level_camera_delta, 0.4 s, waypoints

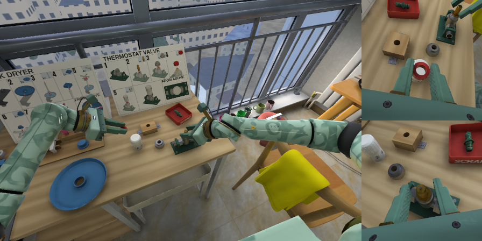R 22 502 395, -63 65 43, 56 -1 83, 36. L -222 454 376, 69 64 33, 43 0 -90, 25. Camera 595, 0 74 67, 100 0 0

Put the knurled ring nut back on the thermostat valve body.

R483470500499495495511 L500500500500500500475
